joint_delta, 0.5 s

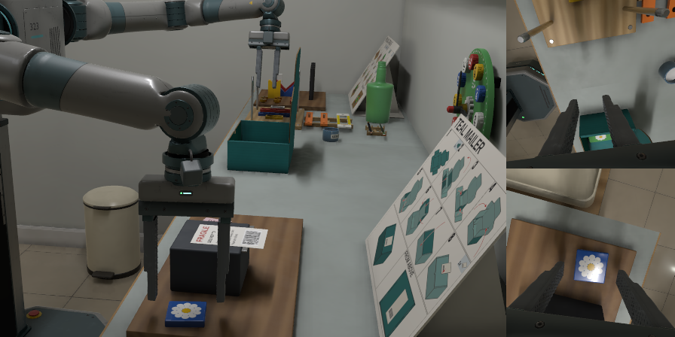R joints 91 58 -100 52 -88 82 -104, 662 -673 898, 1 -8 -100, -99 -16 1, 86. L joints 89 67 -81 76 -73 94 -77, 612 511 1002, 1 -34 -94, 100 3 0, 40. Torso joints 684. Base. Camera 869 -1443 1332, -14 94 -30, 99 16 3

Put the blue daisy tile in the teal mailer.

R497500500505498494504500 B500500500
